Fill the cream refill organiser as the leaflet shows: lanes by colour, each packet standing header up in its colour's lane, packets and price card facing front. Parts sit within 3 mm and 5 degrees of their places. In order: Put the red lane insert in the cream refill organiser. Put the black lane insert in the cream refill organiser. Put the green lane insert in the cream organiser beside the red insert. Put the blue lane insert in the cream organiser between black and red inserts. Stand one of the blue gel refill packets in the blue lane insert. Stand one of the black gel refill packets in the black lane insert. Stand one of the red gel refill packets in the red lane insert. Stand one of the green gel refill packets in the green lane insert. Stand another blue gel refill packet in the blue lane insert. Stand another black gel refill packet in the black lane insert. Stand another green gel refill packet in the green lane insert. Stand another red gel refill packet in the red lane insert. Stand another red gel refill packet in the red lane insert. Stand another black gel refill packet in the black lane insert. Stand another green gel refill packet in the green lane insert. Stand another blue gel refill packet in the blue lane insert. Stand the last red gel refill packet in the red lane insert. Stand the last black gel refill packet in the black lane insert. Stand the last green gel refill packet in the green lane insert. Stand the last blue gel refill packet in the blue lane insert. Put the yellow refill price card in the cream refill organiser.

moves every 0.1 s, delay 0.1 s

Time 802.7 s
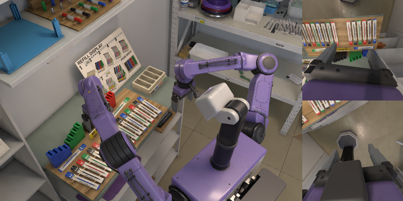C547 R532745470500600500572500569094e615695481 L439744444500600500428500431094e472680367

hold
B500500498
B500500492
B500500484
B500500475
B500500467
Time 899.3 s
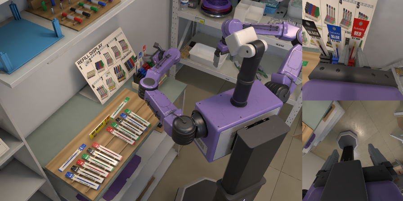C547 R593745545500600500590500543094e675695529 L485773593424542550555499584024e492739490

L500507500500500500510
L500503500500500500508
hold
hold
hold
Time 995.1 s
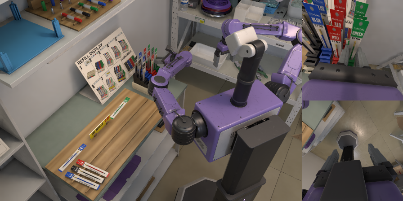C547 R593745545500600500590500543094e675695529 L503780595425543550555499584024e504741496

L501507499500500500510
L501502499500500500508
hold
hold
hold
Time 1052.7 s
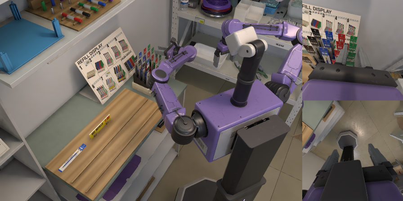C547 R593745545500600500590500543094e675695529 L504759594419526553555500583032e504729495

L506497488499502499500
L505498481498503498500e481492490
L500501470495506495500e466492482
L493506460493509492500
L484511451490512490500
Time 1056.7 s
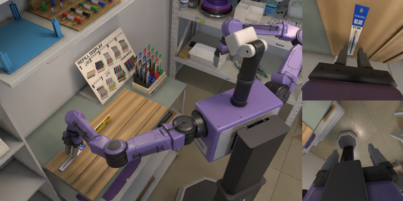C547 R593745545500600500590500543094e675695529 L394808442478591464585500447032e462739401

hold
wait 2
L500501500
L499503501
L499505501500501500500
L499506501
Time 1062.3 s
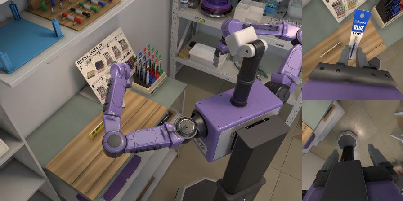C547 R593745545500600500590500543094e675695529 L458760510488592537597504522025e460733409

L548504554518484509500
L548504553518484510500
L548504553518483510500
L547503552518483510500e509491576
L547502552518484510500
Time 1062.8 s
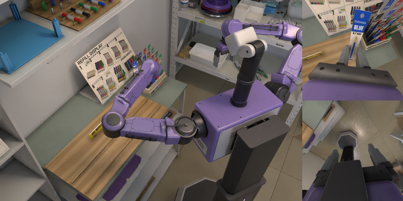C547 R592745544500600500590500543094e675695529 L480761534463576554587508549025e458729433

L547503551518484510500
L545505549517484510500
L539506547516485509500
L525511543513488508500
L509517537510491506500
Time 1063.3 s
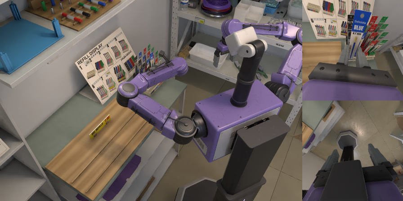C547 R593745545500600500590500543094e675695529 L500763558438553558569504572025e472723470

L493522529506494504500
L483524522504497503500
L482519515
L487513509
L493507504
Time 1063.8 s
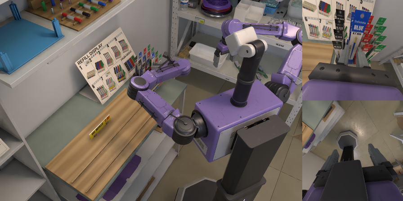C547 R592745545500600500590500543094e675695529 L498772571429543556562501579025e481729481

hold
L499501500
L499501500
hold
hold
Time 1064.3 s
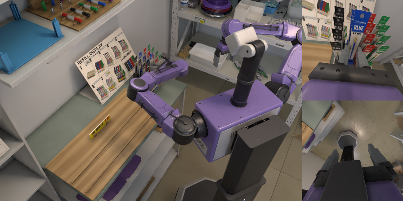C547 R593745545500600500590500543094e675695529 L497774572429542556562501578025e481731481

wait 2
L501501500
L501503500
L501506500
L500507499
L500507499
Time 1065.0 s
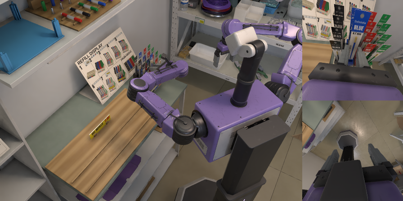C547 R593745545500600500590500543094e675695529 L497775572429542556562501578025e481731481

L500505499
L501504500
hold
hold
hold
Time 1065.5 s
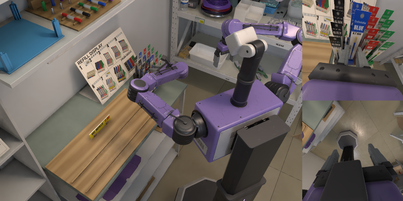C547 R593745545500600500590500543094e675695529 L497777572429542556562501578025e481732481

L499502500
L499505500
L499510500
L500515500
L500520500
L499523500
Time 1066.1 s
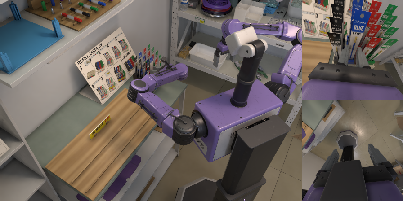C547 R593745545500600500590500543094e675695529 L497781572429542556562501578025e481734482

L500522500
L500518500
L500512500
L500507500500500500507
hold
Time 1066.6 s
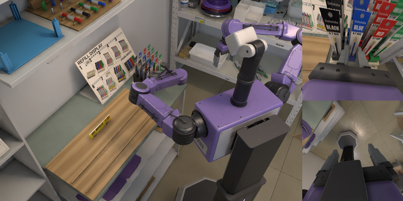C547 R593745545500600500590500543094e675695529 L496790572429542556562501578025e482739483

hold
hold
hold
hold
L502499498
L505499495
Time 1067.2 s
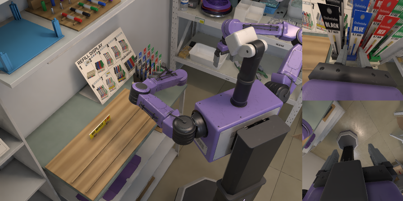C547 R593745545500600500590500543094e675695529 L497791572429542556562501578032e482739483

L509498491
L511497486500501500500e496497497
L506496478500504500500
L496495470500506500500
L482495462500509499500
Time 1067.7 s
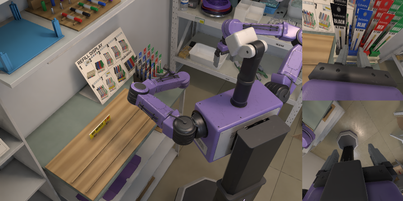C547 R593745545500600500590500543094e675695529 L500789565431542558565501576032e480738481

L471496456500512499500
L464497452499513499500
L461496450499514499500
L460496450499514500500
L460496449500515500500
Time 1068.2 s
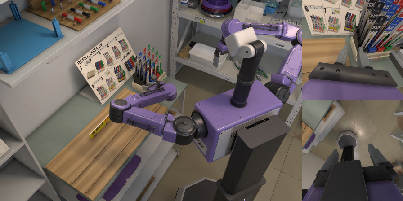C547 R592745545500600500590500543094e675695529 L485787544444544571579500562032e462736454

L461496449500515500500
L461496450500515499500
L460498451499516499500e528511393
L460500454499518499500e538507407
L464501462499517500500e537503430
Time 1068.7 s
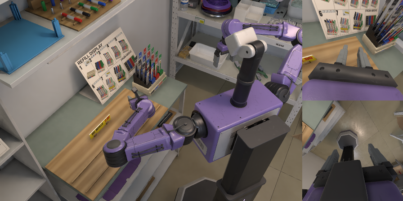C547 R592745544500600500590500543094e675695529 L467786521464545582592500540032e461740403

L469502470500515500500e528495456
L473502476500514500500
L477502480500512500500
L483501486500509500500
L489500491500506500500
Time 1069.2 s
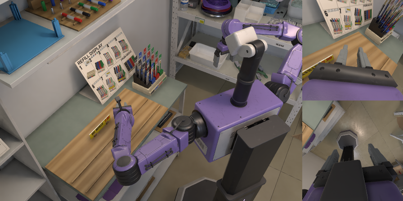C547 R592745545500600500590500543094e675695529 L454787508484546587598501518032e474736381

L491500492
L491500492500502499500
L492500494500503499500e497457519
L494501496500504500500e496459523
L495502496500504500500
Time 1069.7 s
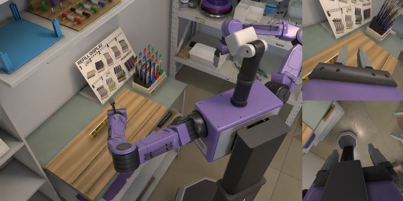C547 R593745544500600500590500543094e675695529 L449787504490546588599500512032e473720385

L495501495500504500500
L494501494500505500500
L494501494499504500500
L494502494499504500500
L493502494500504500500
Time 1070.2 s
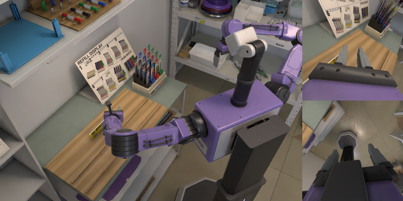C547 R593745544500600500590500543094e675695529 L447787502495546589600500505032e473709393

L492502493500505500500
L481502483500510500500
L467503471499518500500
L457506461499524500500
L454507457498526500500e481522518
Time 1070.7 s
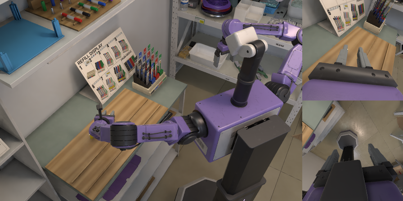C547 R593745545500600500590500543094e675695529 L437788494511546588599501487032e472705399

L456509457498526500500e478537513
L459510460499524500500e479555504
L466512466499520500500e484567495
L473513473499514500500e490570493
L483513483499508500500
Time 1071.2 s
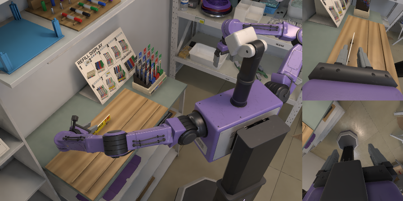C547 R592745545500600500590500543094e675695529 L418792476543548576587500451032e463724403

L492511493500504500500
L497506499
L499502502
hold
hold
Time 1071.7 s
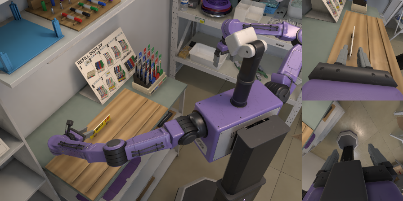C547 R593745545500600500590500543094e675695529 L415796472547549574584499446032e462739402

L500500500
hold
hold
L500501500
L500503500
L500506501500501500500
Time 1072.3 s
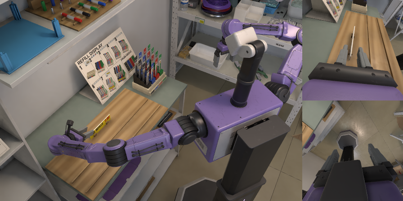C547 R593745545500600500590500543094e675695529 L415796473547549574584500446032e462739402

L500509501
L500511501
L500511501
L500509501e498504504
L501506500e499502503
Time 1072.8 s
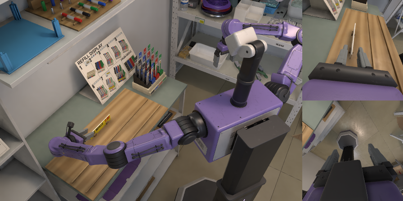C547 R592745545500600500590500543094e675695529 L415801473548548573584500446032e462744403

L500503500e499500502
hold
hold
L500500500500501501468
hold
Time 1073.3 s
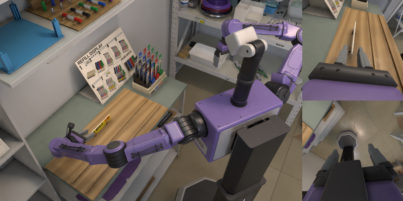C547 R592745545500600500590500543094e675695529 L415802473548549573584500446032e461745404

L500500500500500500500
hold
L500499500
L501498500
L501496500
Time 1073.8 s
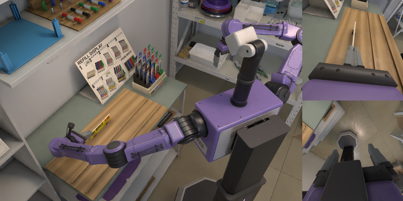C547 R593745545500600500590500543094e675695529 L415802473548549573584500445003e461745404

L500493500
L500490500
L500488500
L500488500
L500490500
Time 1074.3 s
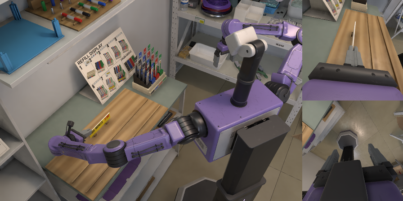C547 R593745545500600500590500543094e675695529 L415798473548549573584500445003e461742403

L500493500
hold
hold
hold
L505499503
L512498507
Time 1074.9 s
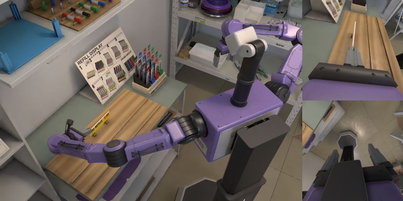C547 R592745545500600500590500543094e675695529 L415796473548549573584500445003e462740402

L523497514
L534496519e505475488
L544496524e508475485
L550495528e508474488
L554495530e508476490
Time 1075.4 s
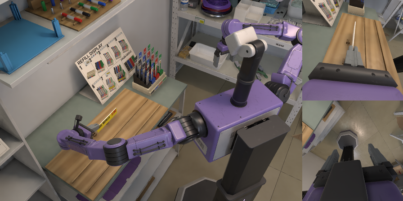C547 R593745545500600500590500543094e675695529 L427795480548549573584500445003e463731398

L555495531
L555494532
L554495532
L554495532
L552495533
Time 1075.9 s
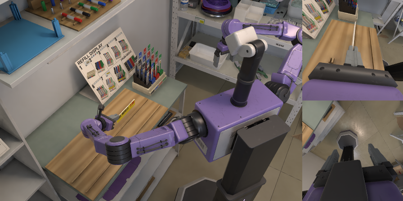C547 R593745545500600500590500543094e675695529 L452793495548549573584500445003e466723395

L549496537
L544497542e491525510
L539499547e488537515
L535500552e487545522
L533501554e486546530
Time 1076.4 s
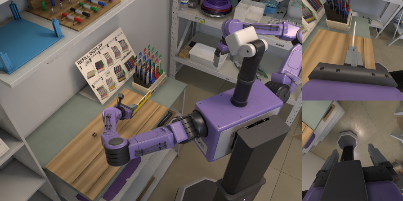C547 R593745545500600500590500543094e675695529 L474792512548549573584500445003e464731398

L531501556e489544538
L531500557e492540545
L531501556
L528502554
L524502550
